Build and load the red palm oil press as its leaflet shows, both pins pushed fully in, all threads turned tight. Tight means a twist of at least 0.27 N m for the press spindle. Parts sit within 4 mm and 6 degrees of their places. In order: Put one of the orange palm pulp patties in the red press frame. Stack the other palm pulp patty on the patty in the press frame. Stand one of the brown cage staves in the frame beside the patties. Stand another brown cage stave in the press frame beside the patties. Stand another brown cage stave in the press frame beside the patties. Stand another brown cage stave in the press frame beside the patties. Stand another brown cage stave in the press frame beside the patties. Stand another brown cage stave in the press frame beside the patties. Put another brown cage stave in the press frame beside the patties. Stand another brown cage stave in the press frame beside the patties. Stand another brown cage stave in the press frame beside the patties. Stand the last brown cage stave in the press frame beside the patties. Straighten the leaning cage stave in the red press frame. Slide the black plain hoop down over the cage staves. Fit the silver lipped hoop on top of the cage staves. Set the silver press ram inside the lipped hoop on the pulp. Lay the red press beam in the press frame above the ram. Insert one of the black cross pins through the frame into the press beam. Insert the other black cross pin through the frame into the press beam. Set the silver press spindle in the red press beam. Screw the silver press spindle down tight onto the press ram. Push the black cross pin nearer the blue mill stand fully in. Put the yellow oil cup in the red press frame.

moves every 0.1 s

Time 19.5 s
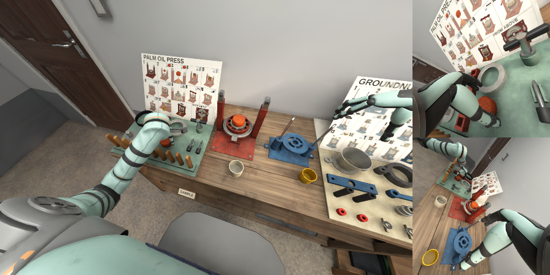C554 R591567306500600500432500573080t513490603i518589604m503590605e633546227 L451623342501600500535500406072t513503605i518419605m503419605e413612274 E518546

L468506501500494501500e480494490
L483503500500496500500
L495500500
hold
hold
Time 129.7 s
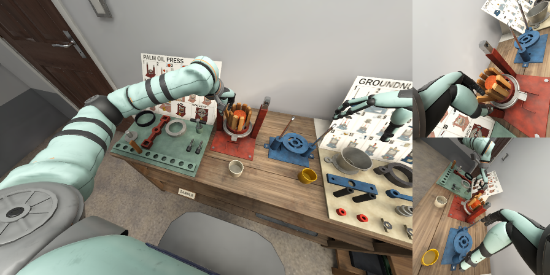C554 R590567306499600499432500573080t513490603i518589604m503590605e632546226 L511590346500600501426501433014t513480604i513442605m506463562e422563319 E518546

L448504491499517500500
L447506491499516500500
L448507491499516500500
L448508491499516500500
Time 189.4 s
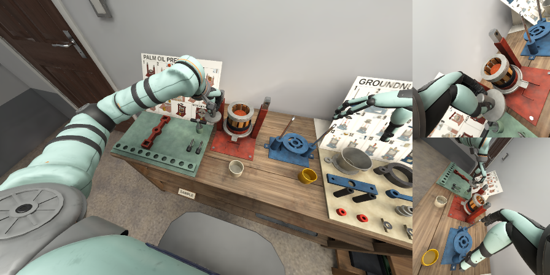C554 R591567306500600499432500573080t513490603i518589604m503590605e633546226 L505588345499600500440499420014t513475604i517449605m503448605e418567317 E518546

L551490506
L549494515
L544498522
L534500522
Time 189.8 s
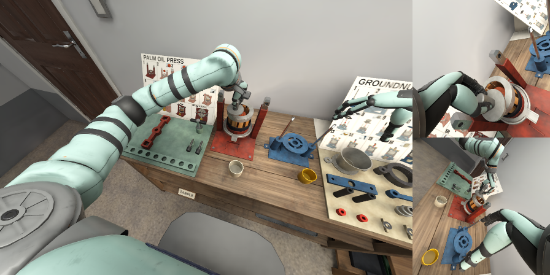C554 R590568306500600499432500573080t513490603i518589604m503590605e632546226 L526586353499600499440498420014t513475604i517449605m503448605e441565322 E518546

L523502518
L510502510
L501499503
hold
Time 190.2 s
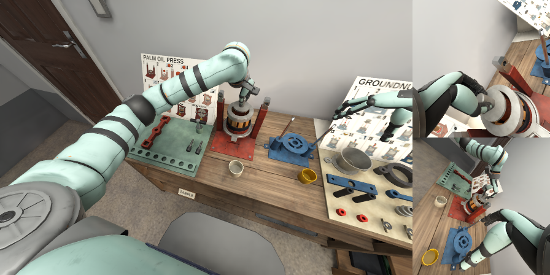C554 R590567306500600499432500573080t513490603i518589604m503590605e632546226 L531587357499600500440499420014t513475604i517449605m503448605e448565322 E518546

hold
hold
hold
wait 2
L497498499
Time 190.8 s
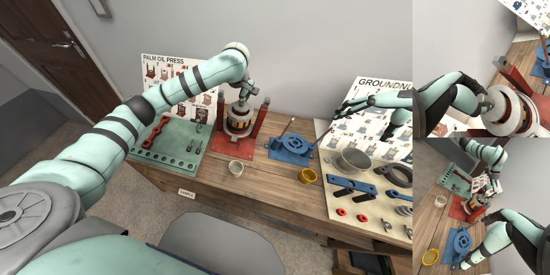C554 R590567306500600499432500573080t513490603i518589604m503590605e632546226 L531587357500600500440500420014t513475604i517449605m503448605e447565322 E518546

hold
L498498500
hold
hold
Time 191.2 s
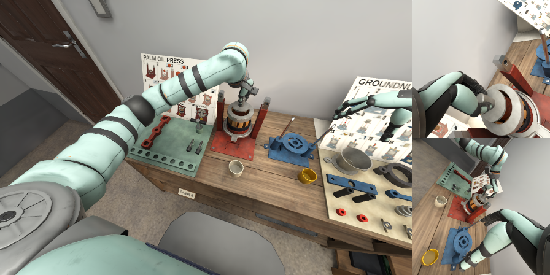C554 R590567306500600499432500573080t513490603i518589604m503590605e632546226 L531587357500600500440500420014t513475604i517449605m503448605e447565322 E518546

L499502499
L500505499501500499500
L500509499
L499513499
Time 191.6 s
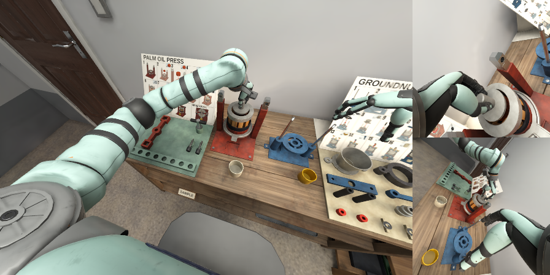C554 R590567306500600499432500573080t513490603i518589604m503590605e632546226 L531590357500600501440501420014t513475604i517449605m503448605e447567322 E518546

L499514499
L499513499
L498510499
L499507499t501486496i500508498m500504499
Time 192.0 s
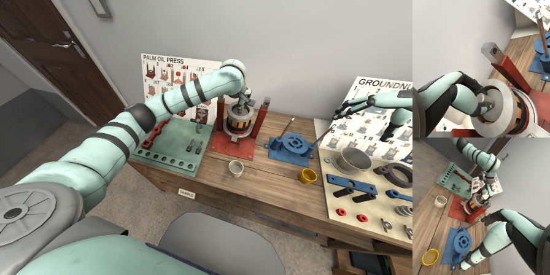C554 R590567306500600499432500573080t513490603i518589604m503590605e632546226 L531597357500600501440501420014t513475604i517449605m503448605e446571320 E518546

L499503499t500495499i500503499m500501499
Lt500501500i500499500m500499500
Lm500499500
Lt500502500i500498500m500498500
Lt500502500i500498500m500498500
Lt500506500i500493500m500494500
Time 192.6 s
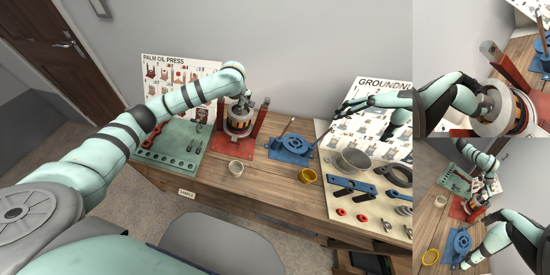C554 R590568306500600499432500573080t513490603i518589604m503590605e632546226 L531598357500600501440501420020t513478604i518446605m503445605e446572320 E518546

Lt500506500i500492500m500493500
Lt500504500
Li500497500
hold
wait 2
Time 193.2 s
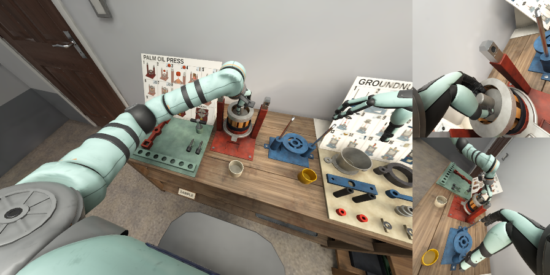C554 R591567306500600499432500573080t513490603i518589604m503590605e632546226 L531598357500600501440501420032t513483604i518439605m503438605e446572320 E518546

L498485499
L497473498500499500500t500503500i500497500m501497500
L494473493500493500500t500508500i500492500m501492500
L488480487500487499500t500512500i500488500m500488500
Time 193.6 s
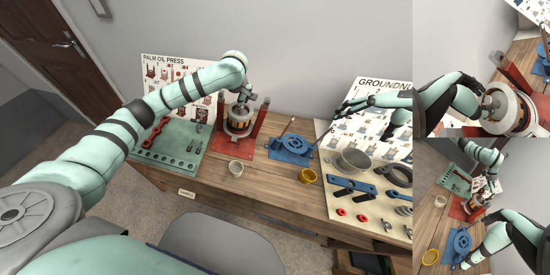C554 R590567306500600499432500573080t513490603i518589604m503590605e632546226 L530590356500600501443501417037t513485604i518436605m504435605e446567322 E518546

L477491478500481500500m500491500
L466501470499476500500
L459508472499474500500
L455514478500474501500
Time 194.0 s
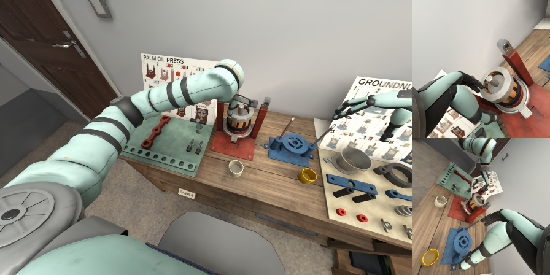C554 R590567306500600499432500573080t513490603i518589604m503590605e632546226 L517590345502600501474501403055t513495604i518426605m503427605e438566322 E518546

L452518488499475501500
L450519499499475501500
L449519506499476501500
L450519508499477501500e470500491
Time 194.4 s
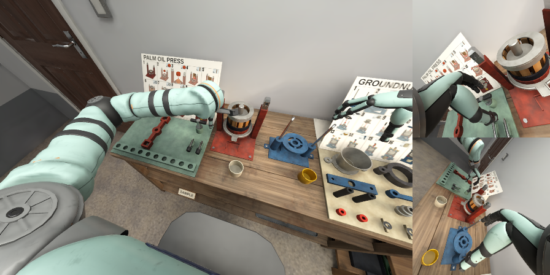C554 R591567306500600499432500573080t513490603i518589604m503590605e633546226 L496598343501600501512501401056t513495604i518426605m504427605e423564319 E518546

L450520510499477501500e472502490
L450520511499477501500e473500489
L450519512500477501500e474499489
L451519512500477501500e477500488
